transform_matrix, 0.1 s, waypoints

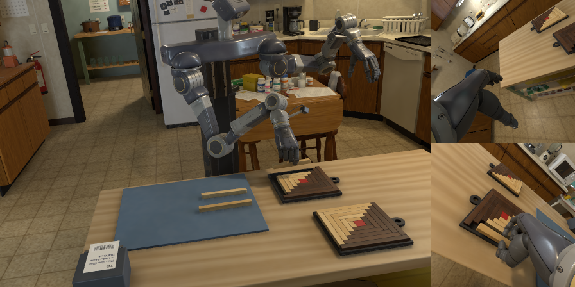R 508 13 47, 1 6 -100, 95 -30 -1, 4, tips 18 33 106, 18 60 108, 7 44 67, -10 41 59, -22 41 54. L 393 432 284, 0 0 -100, -100 0 0, 96, tips 15 12 123, 21 -106 124, 4 -106 125, -13 -107 122, -28 -104 102. Base. Camera 1614 -761 696, -85 36 -38, 42 90 -8
right matrix: 0.298 0.955 0.008 0.508 0.953 -0.297 0.056 0.013 0.056 -0.009 -0.998 0.047; gripper: 0.004; thumb: 0.018 0.033 0.106; index: 0.018 0.060 0.108; middle: 0.007 0.044 0.067; ring: -0.010 0.041 0.059; little: -0.022 0.041 0.054
left matrix: 0.000 -1.000 -0.003 0.393 -1.000 0.001 -0.002 0.432 0.002 0.003 -1.000 0.284; gripper: 0.096; thumb: 0.015 0.012 0.123; index: 0.021 -0.106 0.124; middle: 0.004 -0.106 0.125; ring: -0.013 -0.107 0.122; little: -0.028 -0.104 0.102
base: 0.000 0.000 0.000

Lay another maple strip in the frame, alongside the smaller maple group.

right matrix: 0.297 0.955 0.007 0.526 0.953 -0.297 0.056 0.005 0.056 -0.010 -0.998 0.032; gripper: 0.001; thumb: 0.018 0.035 0.104; index: 0.019 0.056 0.106; ring: -0.009 0.040 0.061; little: -0.021 0.040 0.054
left matrix: -0.001 -1.000 -0.002 0.393 -1.000 0.001 -0.001 0.432 0.001 0.002 -1.000 0.284
base: 0.000 0.000 0.001
